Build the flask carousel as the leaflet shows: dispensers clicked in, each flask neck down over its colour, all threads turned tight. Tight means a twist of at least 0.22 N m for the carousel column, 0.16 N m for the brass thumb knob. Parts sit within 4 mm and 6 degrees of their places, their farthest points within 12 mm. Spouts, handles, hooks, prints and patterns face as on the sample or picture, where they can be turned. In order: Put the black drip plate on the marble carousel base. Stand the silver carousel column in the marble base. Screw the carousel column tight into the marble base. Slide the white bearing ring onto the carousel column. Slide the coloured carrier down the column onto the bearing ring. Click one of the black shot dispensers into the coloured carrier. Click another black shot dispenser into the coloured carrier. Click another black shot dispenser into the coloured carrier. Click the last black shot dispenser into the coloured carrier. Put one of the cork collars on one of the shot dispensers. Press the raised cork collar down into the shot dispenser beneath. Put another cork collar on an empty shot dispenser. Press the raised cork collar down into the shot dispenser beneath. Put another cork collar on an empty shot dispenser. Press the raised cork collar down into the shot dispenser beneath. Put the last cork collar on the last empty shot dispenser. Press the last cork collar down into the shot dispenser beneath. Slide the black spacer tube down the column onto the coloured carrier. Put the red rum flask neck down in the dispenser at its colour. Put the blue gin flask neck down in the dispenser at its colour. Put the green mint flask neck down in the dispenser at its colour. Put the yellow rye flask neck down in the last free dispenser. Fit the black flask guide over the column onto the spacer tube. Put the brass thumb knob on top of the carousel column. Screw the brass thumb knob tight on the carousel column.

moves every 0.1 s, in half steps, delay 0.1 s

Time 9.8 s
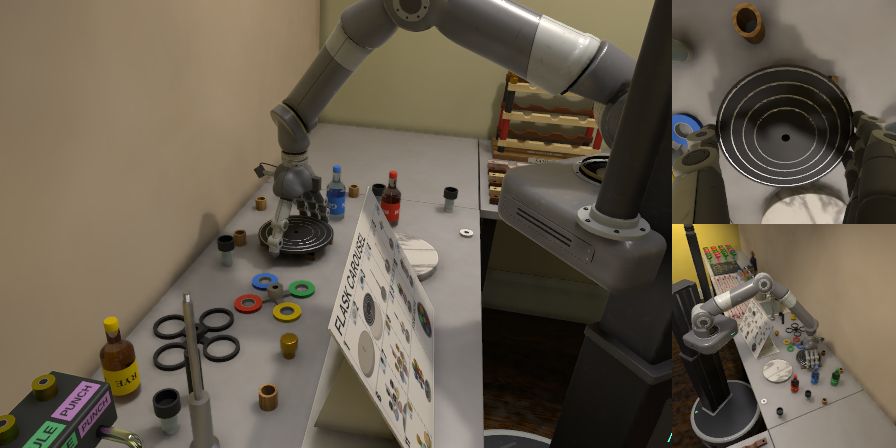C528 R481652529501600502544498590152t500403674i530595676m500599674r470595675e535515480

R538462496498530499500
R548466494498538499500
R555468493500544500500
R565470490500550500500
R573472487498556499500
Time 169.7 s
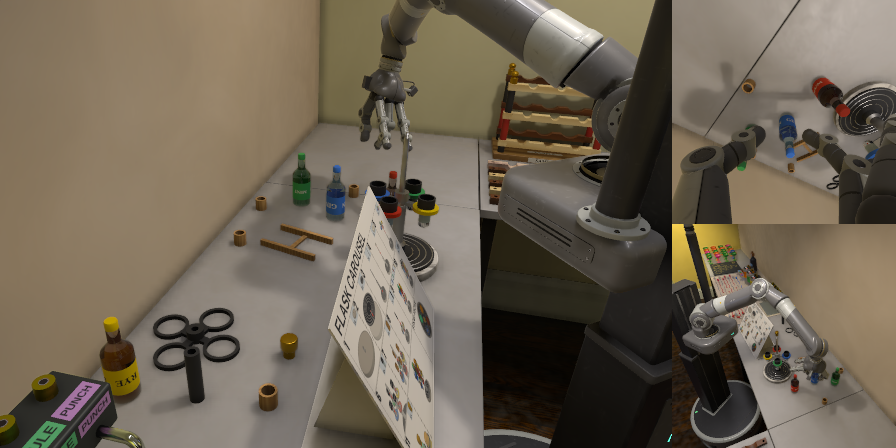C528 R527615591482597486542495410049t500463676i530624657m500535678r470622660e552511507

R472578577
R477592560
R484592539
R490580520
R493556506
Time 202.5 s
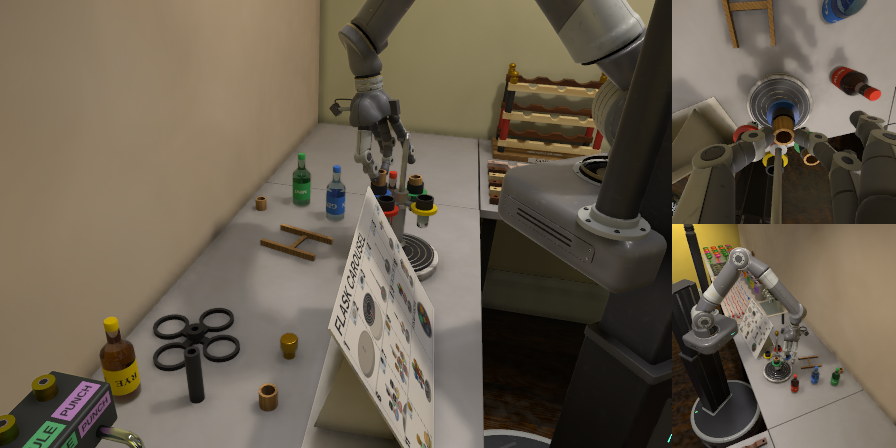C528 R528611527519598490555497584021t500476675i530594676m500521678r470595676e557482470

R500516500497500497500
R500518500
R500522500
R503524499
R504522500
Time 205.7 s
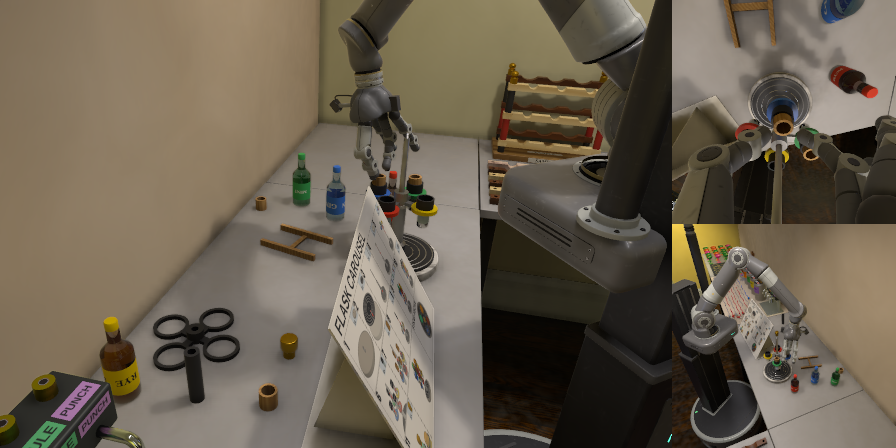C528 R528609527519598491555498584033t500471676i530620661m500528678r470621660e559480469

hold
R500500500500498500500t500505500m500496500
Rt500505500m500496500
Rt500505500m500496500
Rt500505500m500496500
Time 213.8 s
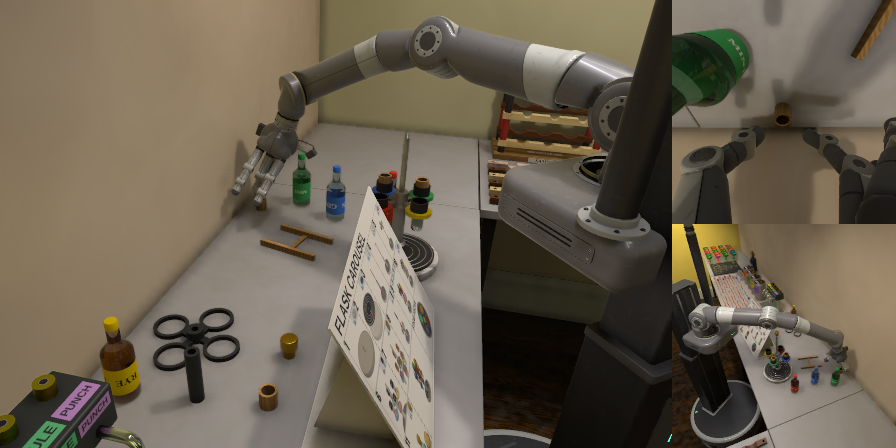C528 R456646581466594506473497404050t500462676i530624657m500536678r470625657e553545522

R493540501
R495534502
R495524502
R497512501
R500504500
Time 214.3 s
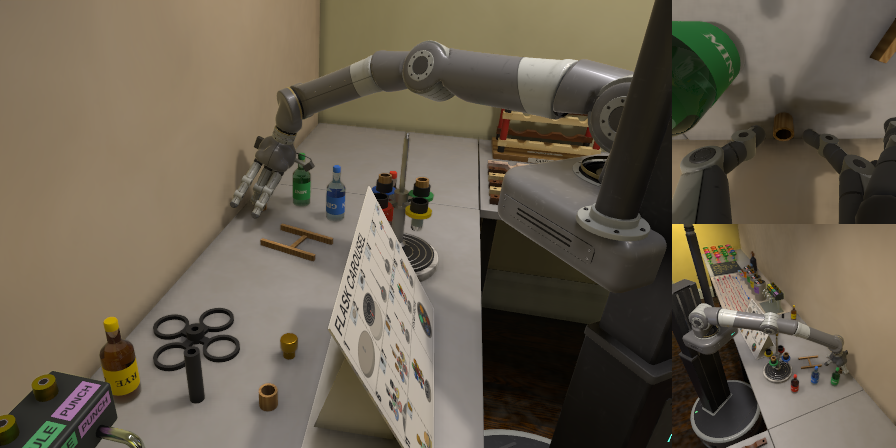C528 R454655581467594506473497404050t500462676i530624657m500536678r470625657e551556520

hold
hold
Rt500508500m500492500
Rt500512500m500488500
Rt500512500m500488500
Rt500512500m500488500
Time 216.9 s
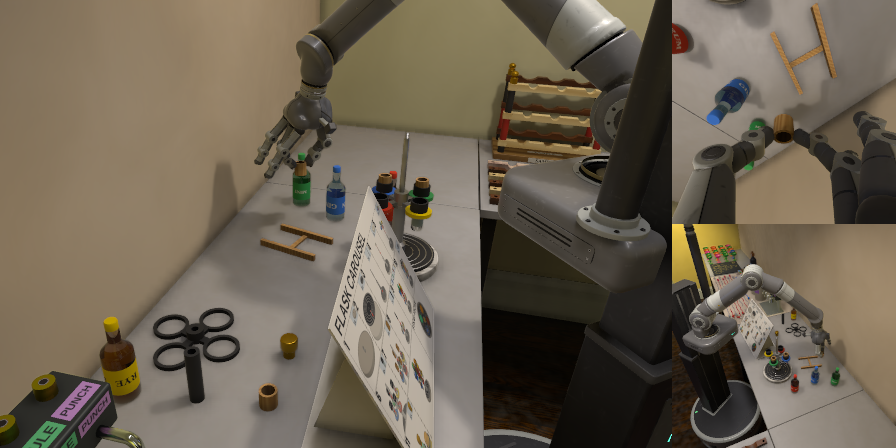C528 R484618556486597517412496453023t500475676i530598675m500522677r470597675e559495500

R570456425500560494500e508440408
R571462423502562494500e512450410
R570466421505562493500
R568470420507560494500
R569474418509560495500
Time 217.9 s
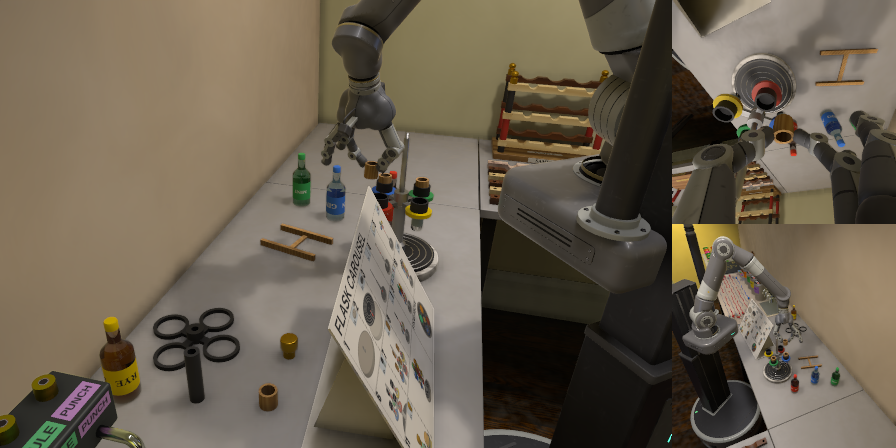C528 R525602511516594529418496557023t500475676i530595676m500522677r470595676e574468453

R530514460
R513524479501502498500
R503528493
R501526498
R503516499
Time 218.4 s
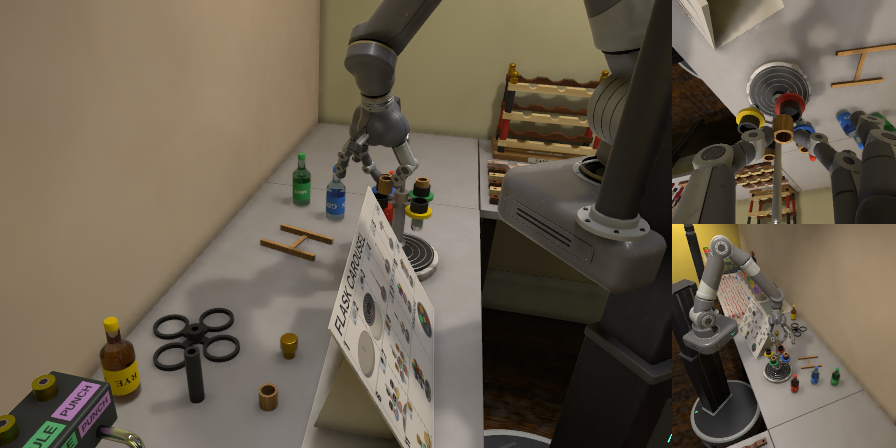C528 R529607506518594530420496560023t500475676i530595676m500522677r470595676e573469451

R500506500
hold
R500500500
hold
R497500503
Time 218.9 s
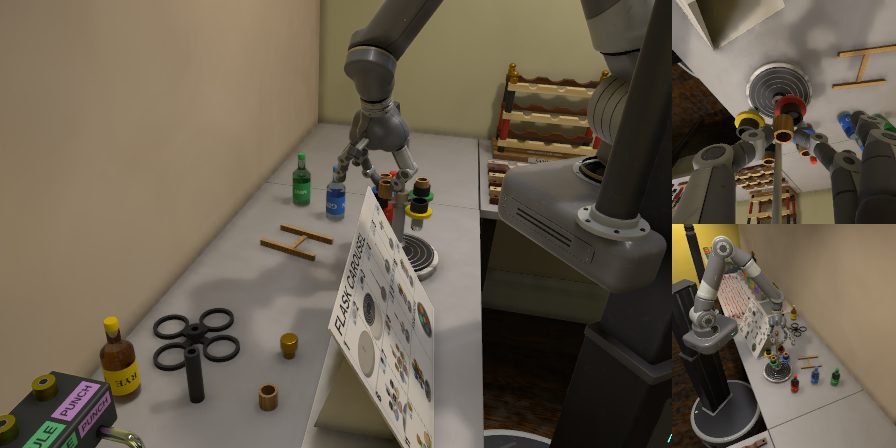C528 R529608506518594530420496560023t500475676i530595676m500522677r470595676e572469451

R491500507498500499500
R487500510
R488500512501500498500
R492500508501500498500
hold
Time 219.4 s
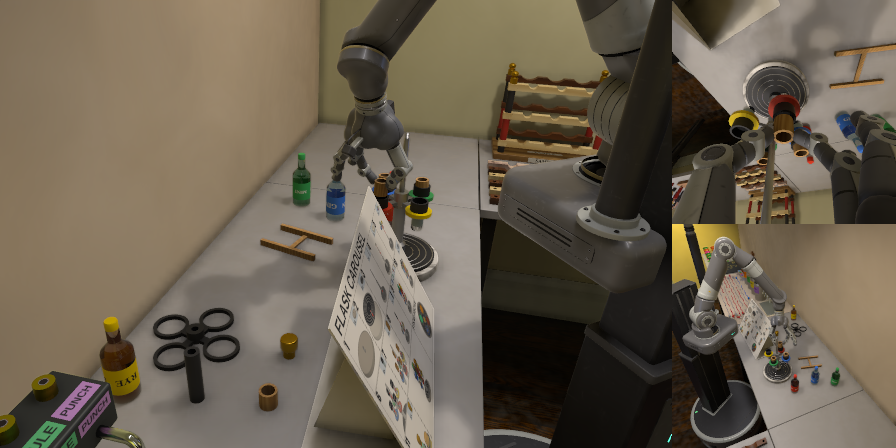C528 R527609508519594529420498560023t500475676i530595676m500522677r470595676e570470452

hold
hold
R502504501t500523490m500467485r500501500
R502508501t500534483i500501500m500452472
R502510501t500536482m500450470
R501512498t500536482i500499500m500449469r500499500
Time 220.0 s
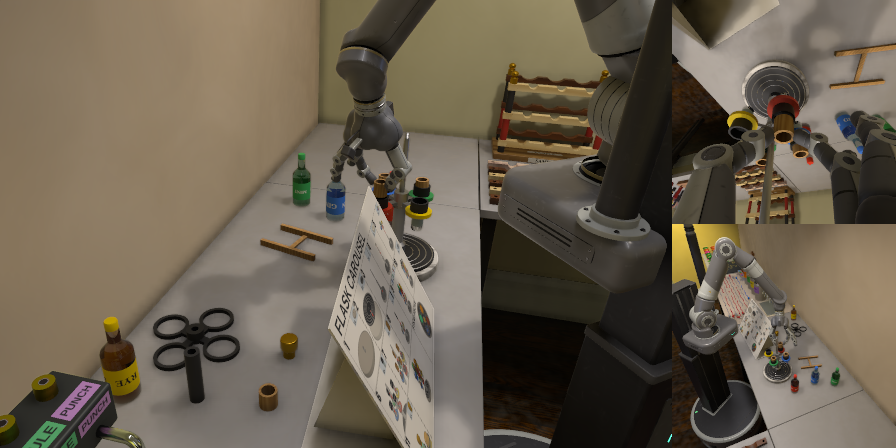C528 R527610508519594529420498560022t500476675i530596676m500522677r470596676e569471452

R501514498501500498500
R500516500502500496500
R499518502
R502520501
R504524502
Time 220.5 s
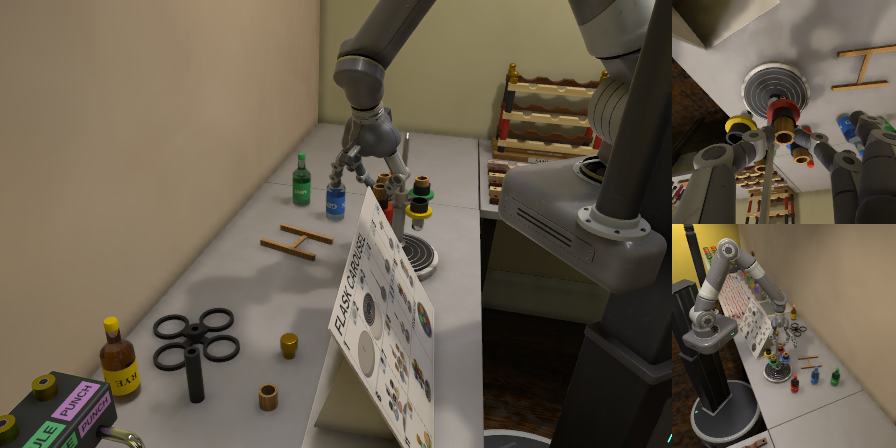C528 R526613508520593530420498560021t500477675i530595676m500522677r470595676e565473452

R502526501
R507524505
R510522506t500531484
R510522506
R510520506
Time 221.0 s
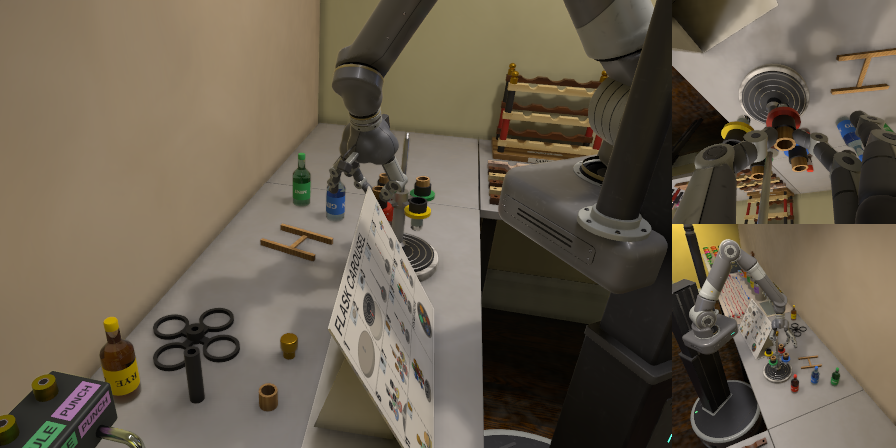C528 R525615507519593531420497560018t500480673i530595676m500521677r470595676e563474451

R510514506
R512508507496500498500
R512502507496500500500
R512498507497502501500
hold
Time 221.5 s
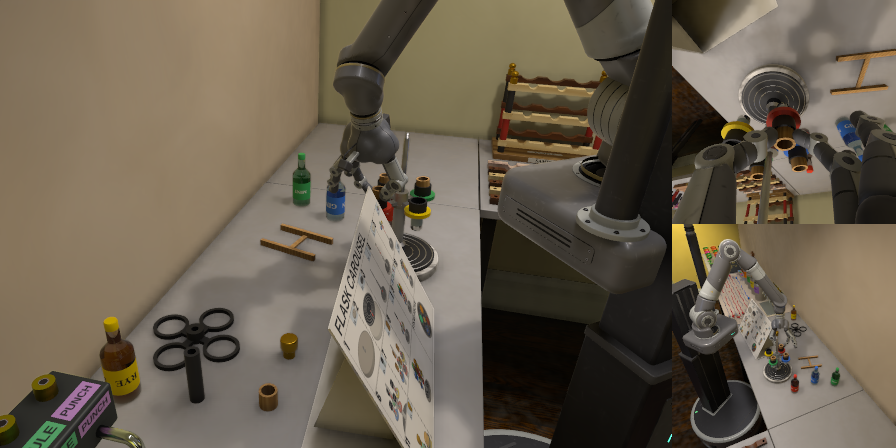C528 R525615507518594529420497560018t500480673i530595676m500521677r470595676e565473452

hold
R509504504
hold
R502500501500500500500
hold
hold
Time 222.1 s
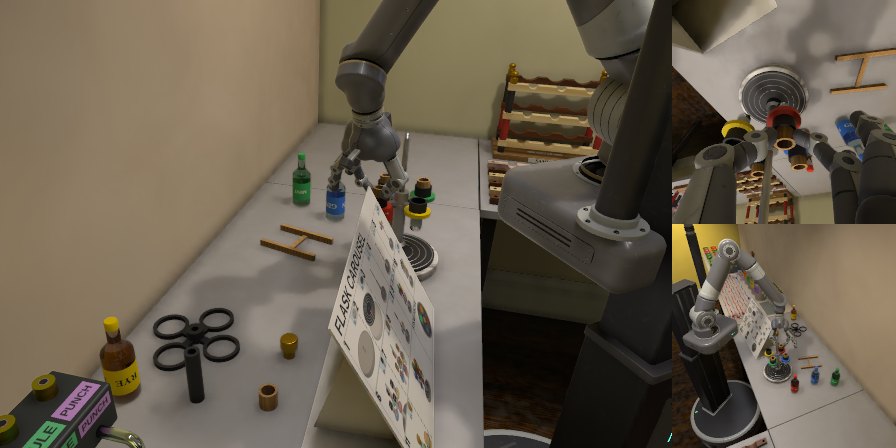C528 R526614507518594529420496560017t500480674i530595676m500521677r470595676e566473452

hold
R500500500500500500500
hold
hold
Rt500521489m500462474
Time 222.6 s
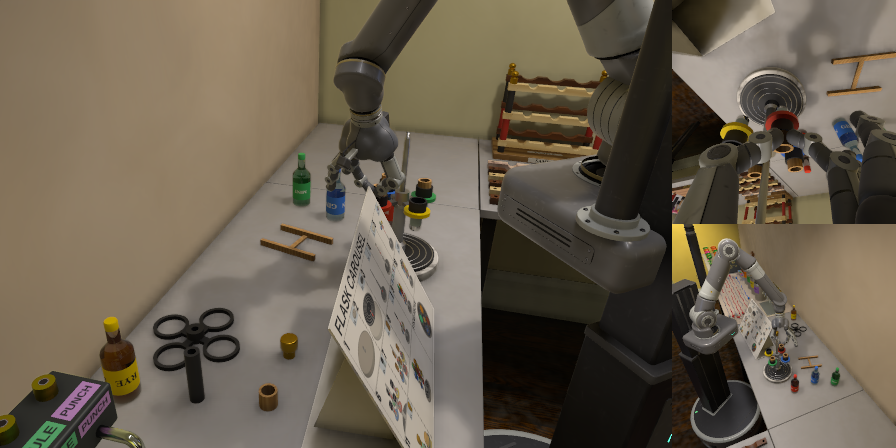C528 R524614506517594530420496559000t500491669i530595676m500507673r470595676e566473452

R517502511t500519489m500463475
hold
Rt500518489m500464475
hold
Rt500516489m500466476
R520506510t500506495i500508497m500478486r500508496
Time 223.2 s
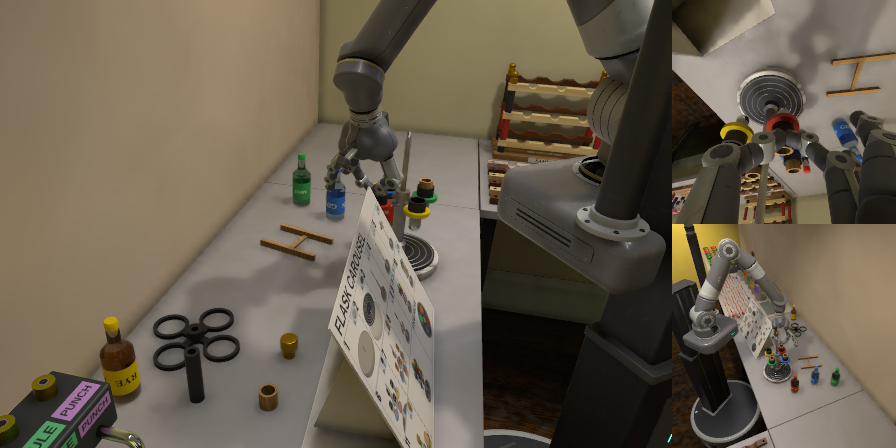C528 R524614507517594529419496559000t500492669i530595676m500508673r470595676e566473452

R523506512500502496500t500487502i500520489m500505500r500520489
R523500512t500473506i500526483m500525507r500522487
R519494512t500473506i500521485m500528508r500519487
R514486512499504497500t500482504m500521505r500513490
R502478505t500493502m500507501
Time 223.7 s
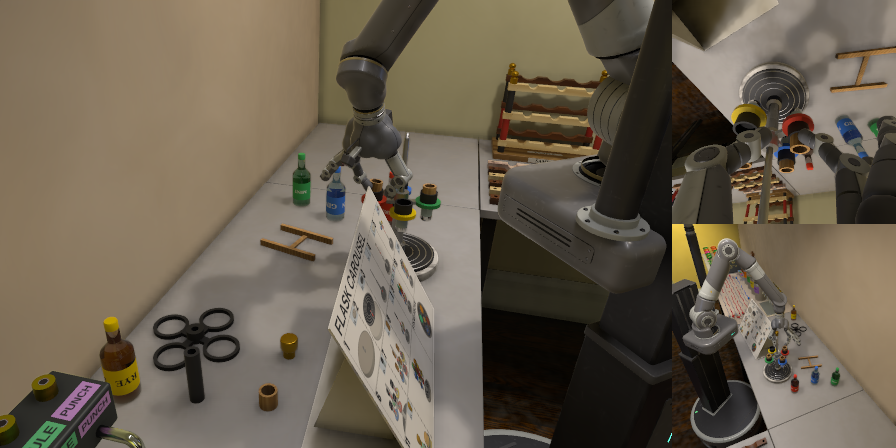C528 R527612509519594529420497560044t500467674i530623658m500535679r470621660e567472453

R497478501t500499501m500499499
R497482503t500501501i500501499m500495499
Rm500495499
Rt500502501m500496500
hold
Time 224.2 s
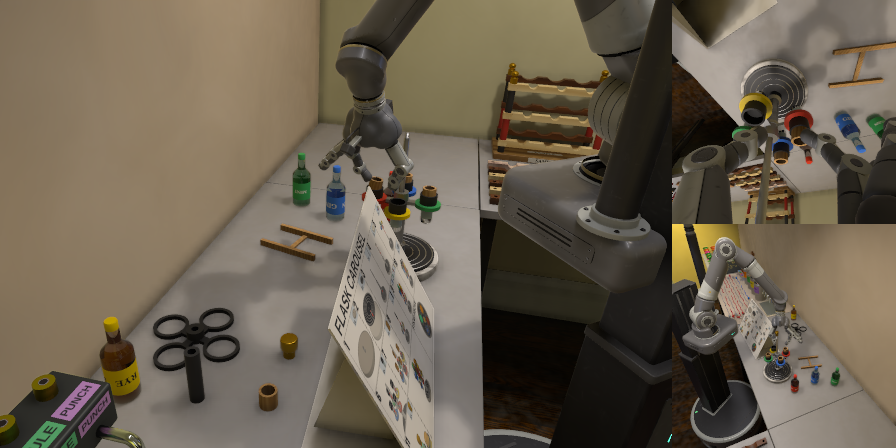C528 R526609509519594529420498560043t500466675i530624657m500532678r470625657e569471453

Rt500502500
Rt500503500m500496500
Rt500511500m500488500
R500500500500498500500t500511500m500487500
Rt500512500m500487499
Rt500510500m500493499
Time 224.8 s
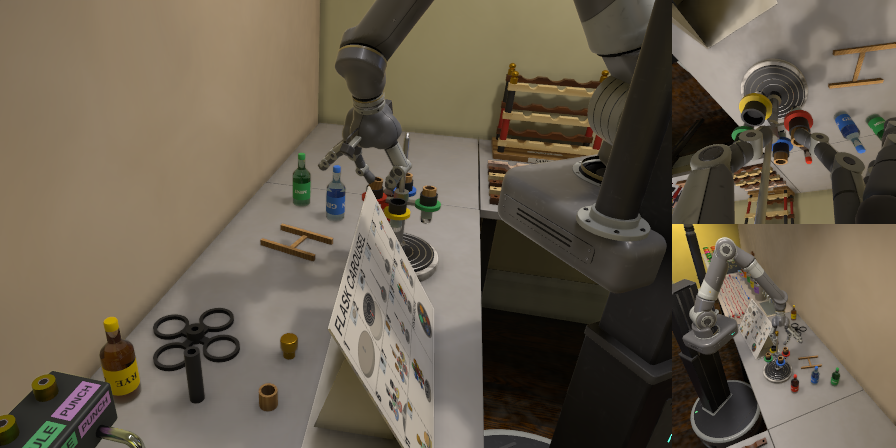C528 R526609509519594529420498560020t500476676i530625657m500520679r470625657e569471453

Rt500505500m500496500
Rt500501500m500499500
Rt500505498i500497502m500489496r500498501
Rt500502500i500501500m500499500r500499500
R502504501t500506498i500498502m500492497r500499501
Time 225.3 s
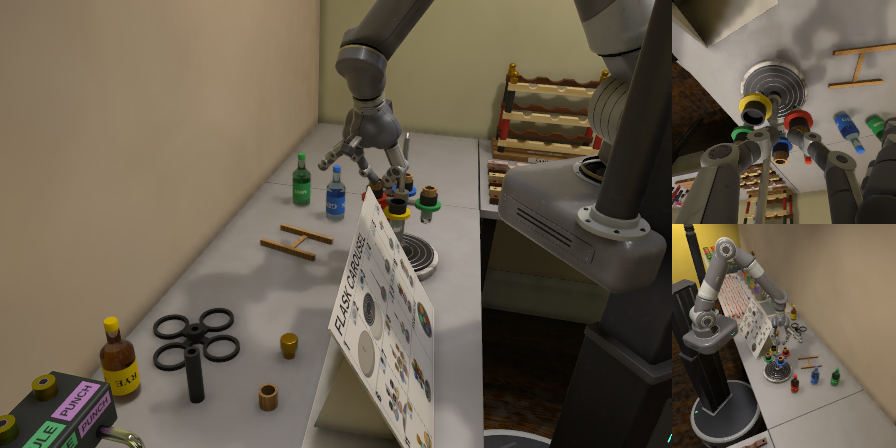C528 R526609509519594529420498560006t500483676i530624658m500512677r470624658e569471453

R500510500500502500500t500500501i500502499m500504502r500502499
R500514500
R500514500
R501516498
R501516498r500501499
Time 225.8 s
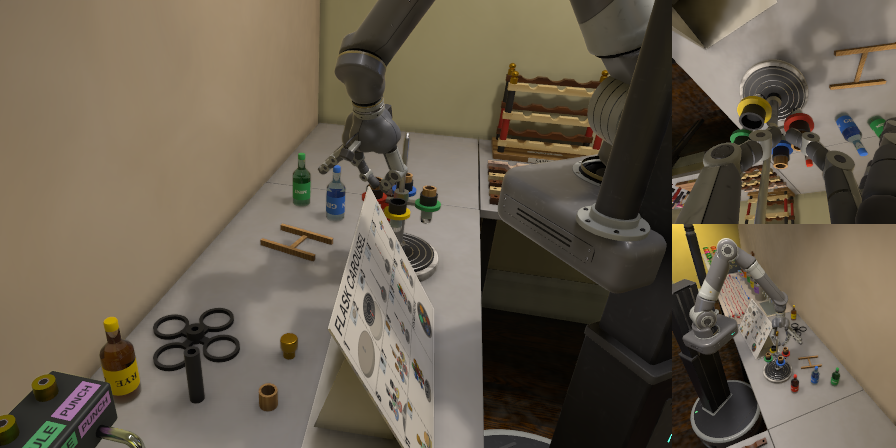C528 R526611509519594529420498560004t500485676i530625657m500512678r470624658e567472453

R498514499
R498510499
R500506500r500502498
R502500501
R502492501
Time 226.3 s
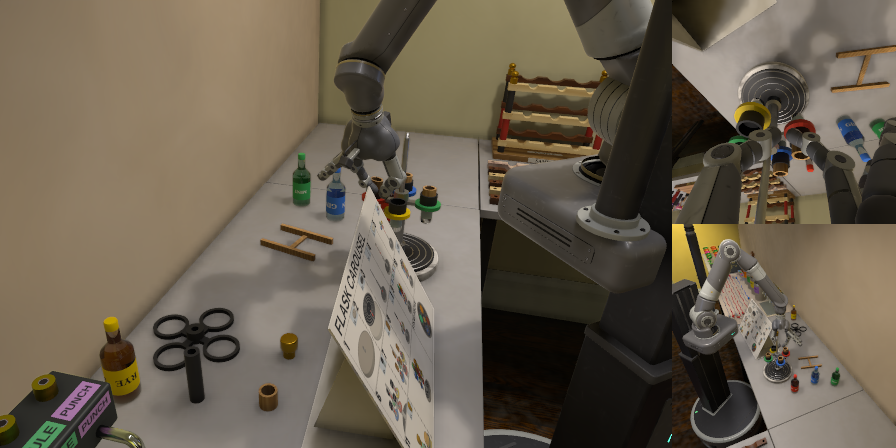C528 R526615509519594529420498560005t500484676i530625657m500513678r470623659e565474454

R502486501
R502484501
R502484501
Rr500503497
hold
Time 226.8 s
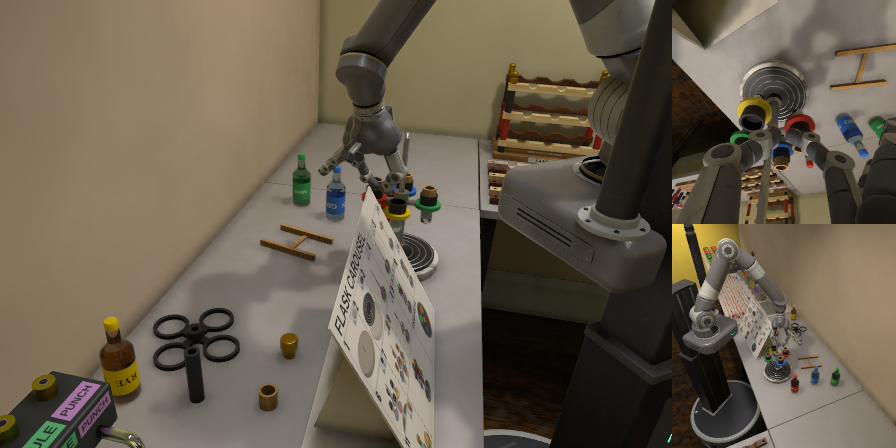C528 R526611509519594529420498560005t500484676i530625657m500513678r470623659e568472454

R500500500
hold
hold
R500502504
R498504510
R496506514
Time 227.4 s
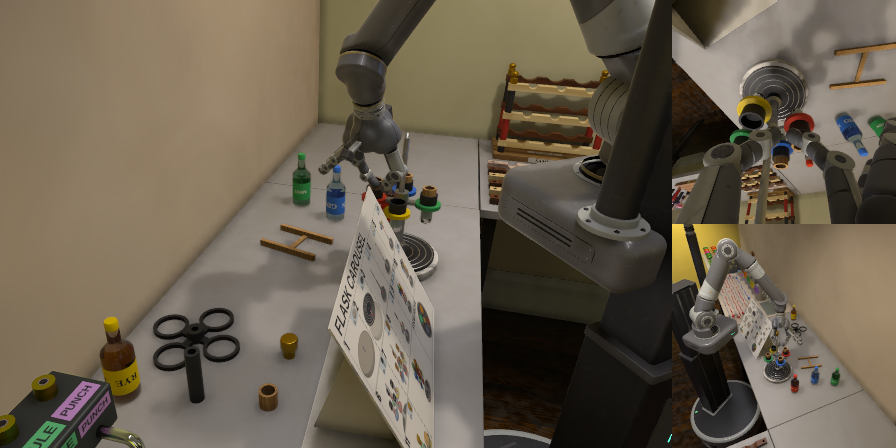C528 R526611510519594529420498560005t500484676i530625657m500513678r470622659e567472454

R498506514
R498506514
R498506516
R498506516
R498506516
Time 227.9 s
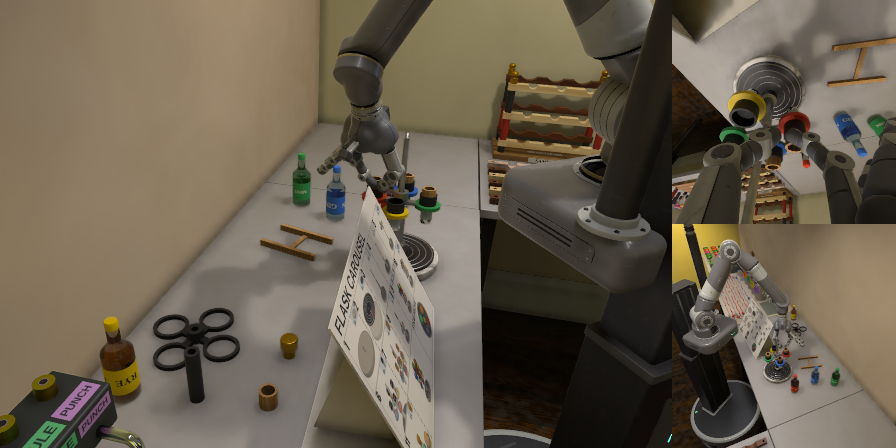C528 R526613514519594529420498560005t500484676i530625657m500513678r470622659e565474456

R498506514m500501500
R498508514
R498508516
R498506516
R498506514
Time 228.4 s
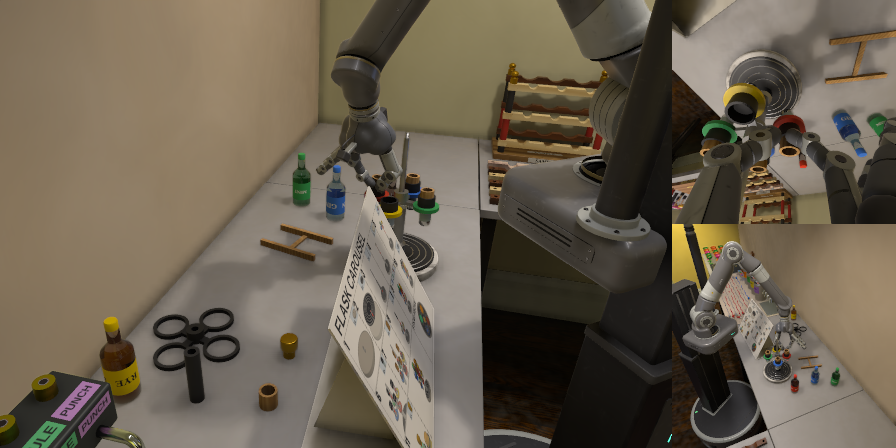C528 R525615518519594529420498561004t500484676i530625657m500512677r470622659e562475458

R499506513m500503501
hold
R501502503m500506503
R500494500m500507503
R500486500m500508503
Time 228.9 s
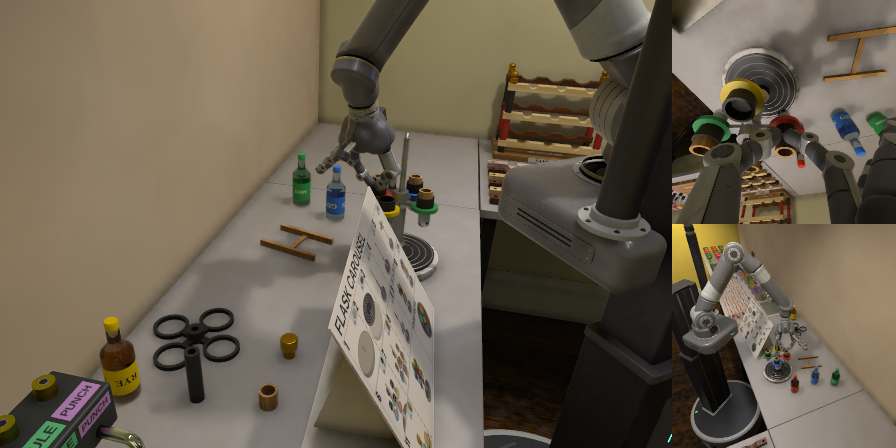C528 R525615520519594529420498561002t500484676i530625657m500510677r470622659e562476459

R502480501m500505502
R502480501m500501500
R503488499m500497499
hold
R500500500
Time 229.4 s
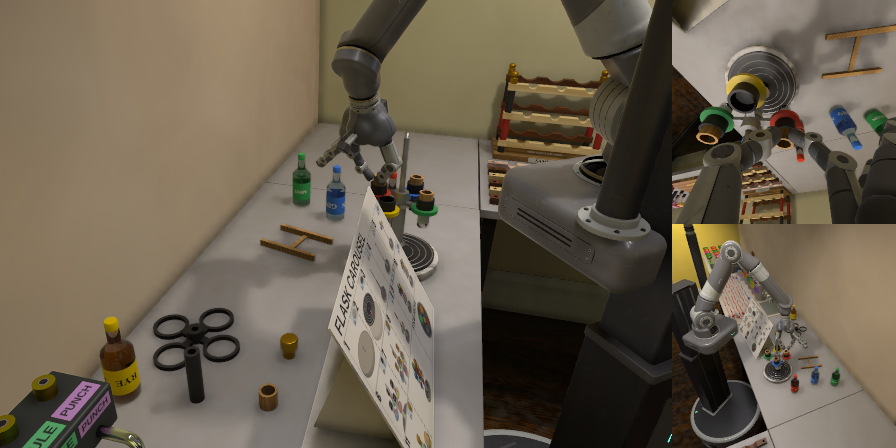C528 R525611520519594529420498560007t500484676i530625657m500515678r470622659e565474459

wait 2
R503502503
R503506508
R504510510
R504512510
R506512511
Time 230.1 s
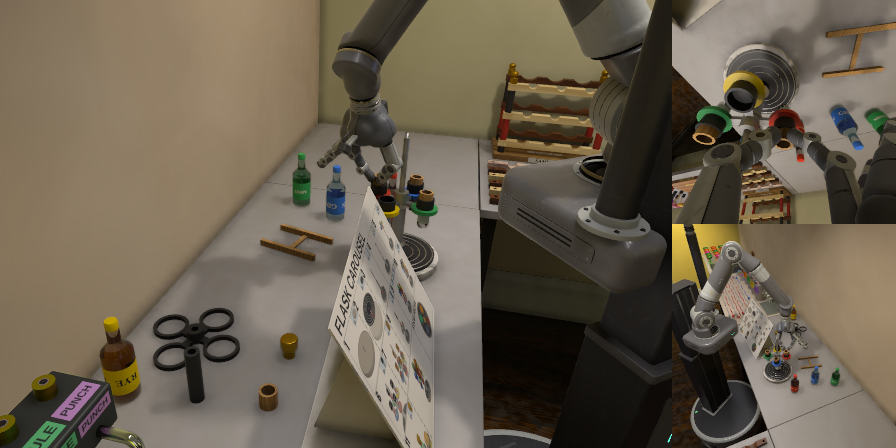C528 R525613522519594529420498560006t500484676i530625657m500514678r470622659e563475460

R506510511
R505510513
R505510513
R504510510
R505510509
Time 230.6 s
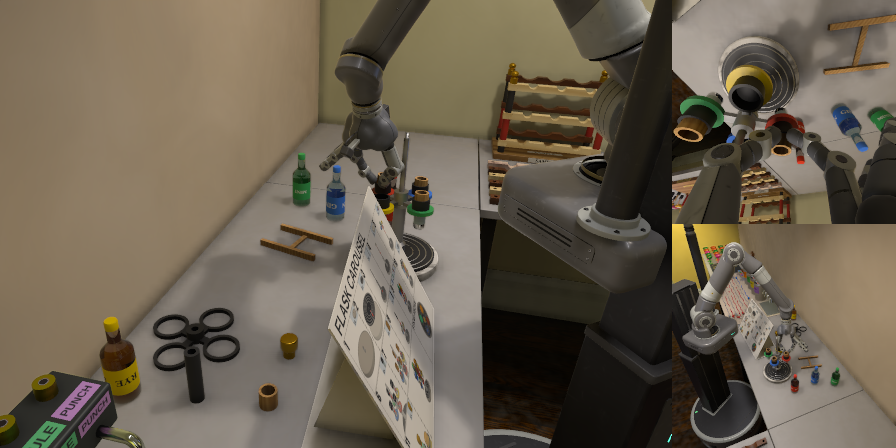C528 R527615525519594529420498561006t500484676i530625657m500513678r470622659e562476462

R503510508
R504508506t500502499
R505498504m500501501
R505488504t500503499m500501502
R501478503
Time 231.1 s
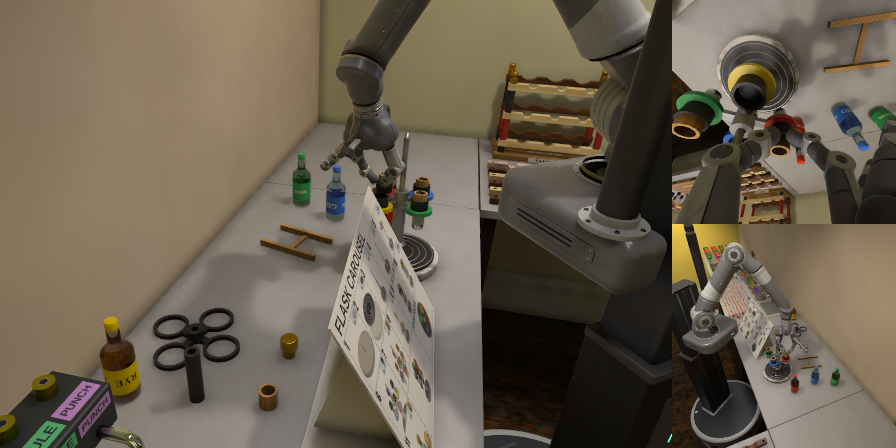C528 R527615526519594529420498561007t500483676i530625657m500514678r470622659e563476462

R500474500m500499500
R503484499m500499499
hold
hold
R497492503t500501500
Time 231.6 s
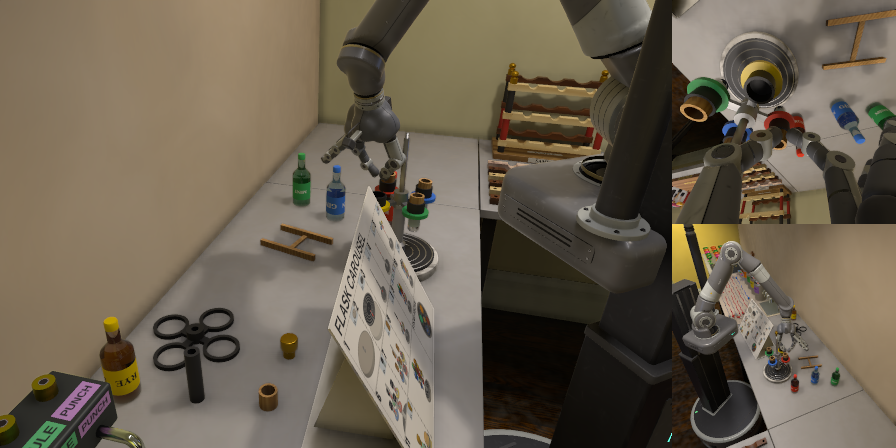C528 R527611526519594529420498561004t500486675i530625657m500513678r470622659e565474461

R492484508
R494484508499506502500
R500490506498516504500t500499500
R504496506498524506500
R508498506497530507500
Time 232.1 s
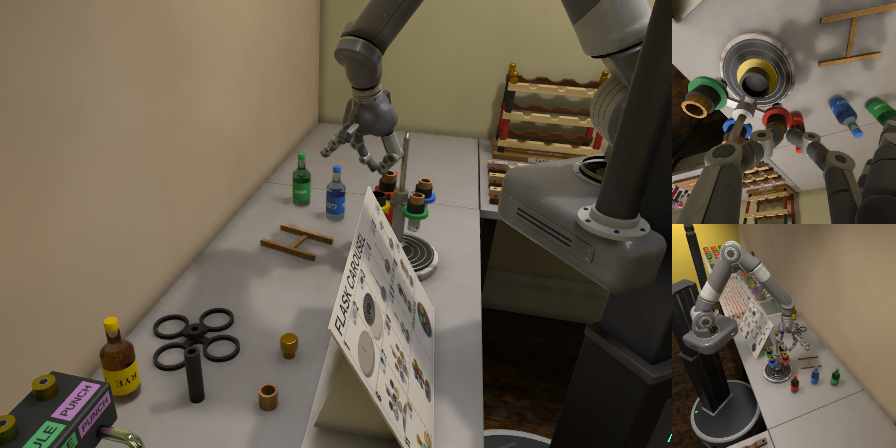C528 R527608527520594526426497567003t500486675i530625657m500513678r470622659e566474463

R510500506496534509500
R508500506496534509500
R508500506497534507500
R508498506497534507500
R508500506497534507500
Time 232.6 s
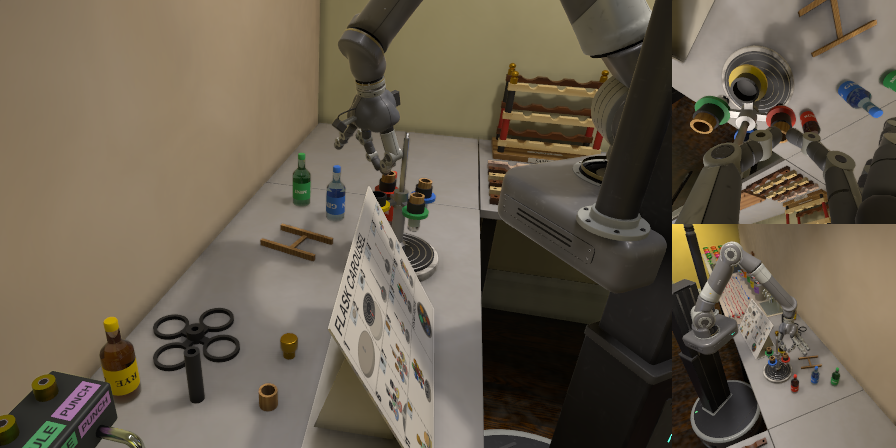C528 R529608529520597517452494587004t500485675i530625657m500513678r470622659e566474466

R508500506497534507500
R508500506496534509500
R509500504496534509500e503500503
R511500505497534507500
R509500504497532507500
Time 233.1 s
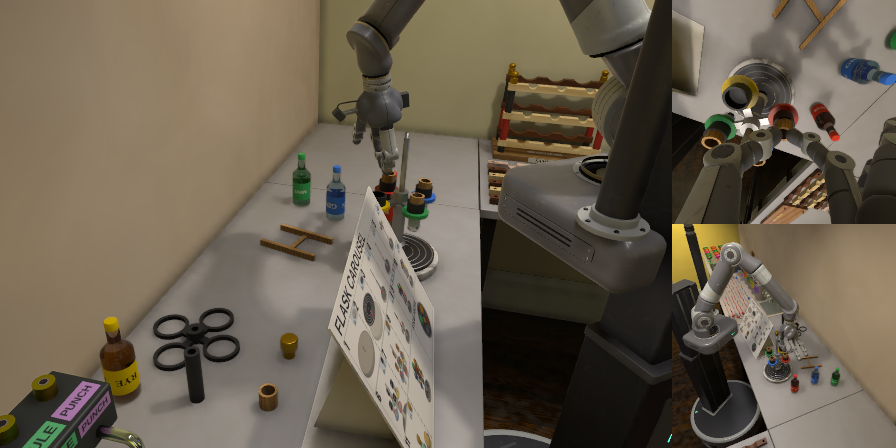C528 R531608530516598509480495598004t500485675i530625657m500513678r470622659e567474467

R508500506497530507500
R508500506497528507500
R507498503498522506500
R504498502498516504500
R502500501
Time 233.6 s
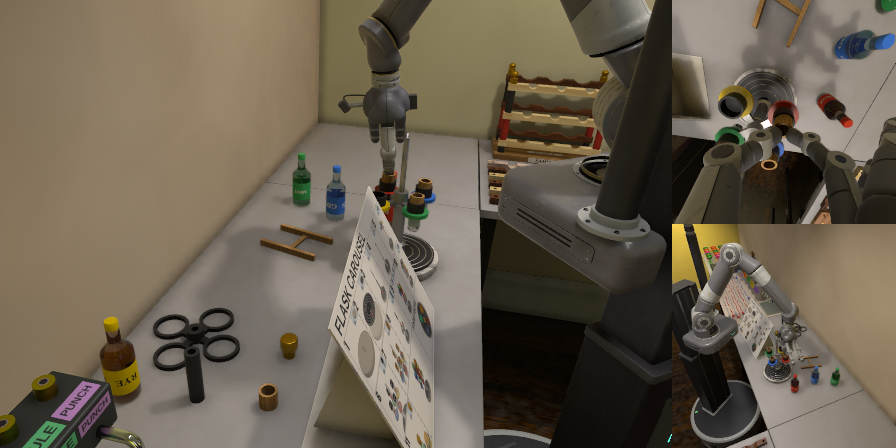C528 R533608531511599502510497599004t500485675i530625657m500513678r470622659e568474469

R502500501500502500500
hold
R500500500
R500502500
R500506500
R500510500
